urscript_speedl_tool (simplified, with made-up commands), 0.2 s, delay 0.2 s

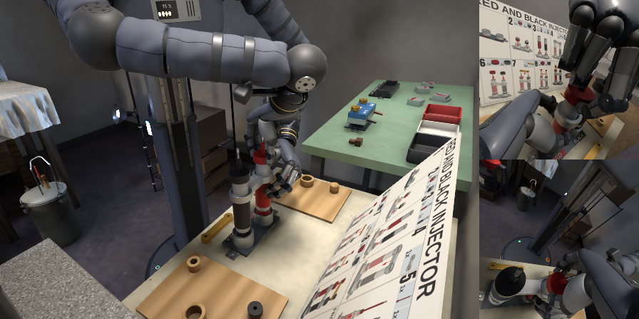R 34 283 542, -1 100 -1, -46 0 89, 35, tips 15 22 124, 24 71 125, 6 73 125, -10 40 65, -21 39 58. L 37 370 545, -67 57 -47, -57 0 82, 30, tips 16 -24 124, 24 -68 126, 6 -69 125, -10 -43 56, -22 -41 51. Base. Camera 475, -3 47 88, 100 6 0

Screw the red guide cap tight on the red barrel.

right: speedl(in_tool([0.004, 0.000, -0.001, 0.00, 0.03, 2.19]), a=5)
right: rq_move(205)
right: set_thumb([0.000, 0.000, 0.000])
right: set_index([0.000, 0.000, 0.000])
right: set_middle([0.000, 0.000, 0.000])
right: set_ring([0.000, 0.000, -0.006])
right: set_little([0.000, 0.000, -0.006])
left: speedl(in_tool([0.000, 0.000, 0.000, 0.00, 0.00, 0.00]), a=5)
left: rq_move(215)
left: set_thumb([0.000, 0.000, 0.000])
left: set_index([0.000, 0.000, 0.000])
left: set_middle([0.000, 0.000, 0.000])
left: set_ring([0.000, 0.000, 0.000])
left: set_little([0.000, 0.000, 0.000])
set_base([0.000, 0.000, 0.00])
